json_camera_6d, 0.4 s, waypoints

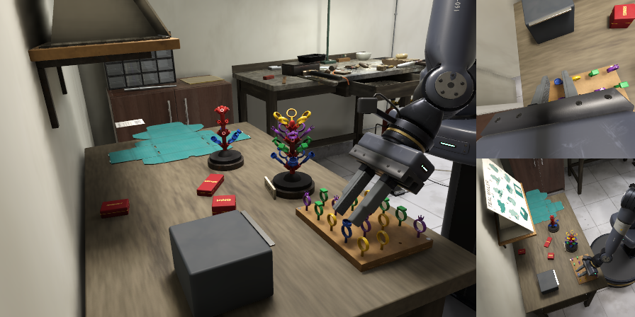R 168 80 546, -61 79 3, -37 -32 87, 27. Base. Camera 1151, -6 -93 -36
{"arm": {"position": [0.168, 0.080, 0.546], "rotation": [-0.703, -0.520, -0.485, -0.367, -0.319, 0.874], "gripper": 0.027}, "base": [0.000, 0.000, 0.000]}

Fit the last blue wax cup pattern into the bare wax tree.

{"arm": {"position": [0.169, 0.104, 0.556], "rotation": [-0.704, -0.520, -0.484, -0.367, -0.319, 0.874], "gripper": 0.027}, "base": [0.000, 0.000, 0.000]}
